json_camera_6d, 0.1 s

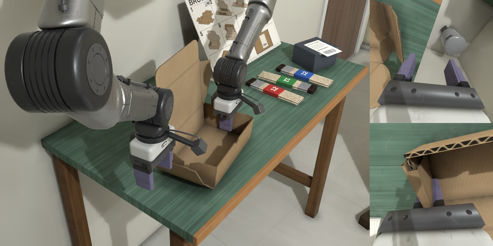R 124 4 1289, 0 82 57, -48 50 -72, 9. L -65 106 943, 0 82 58, -49 51 -71, 66. Base. Camera 770, -1 -82 -58
{"right": {"position": [0.124, 0.004, 1.289], "rotation": [0.877, 0.272, -0.397, -0.481, 0.504, -0.717], "gripper": 0.009}, "left": {"position": [-0.065, 0.106, 0.943], "rotation": [0.874, 0.280, -0.397, -0.486, 0.506, -0.713], "gripper": 0.066}, "base": [0.000, 0.000, 0.000]}

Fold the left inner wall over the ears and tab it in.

{"right": {"position": [0.124, 0.006, 1.291], "rotation": [0.877, 0.272, -0.396, -0.481, 0.503, -0.718], "gripper": 0.007}, "left": {"position": [-0.054, 0.107, 0.967], "rotation": [0.875, 0.277, -0.397, -0.484, 0.508, -0.713], "gripper": 0.066}, "base": [0.000, 0.000, 0.000]}
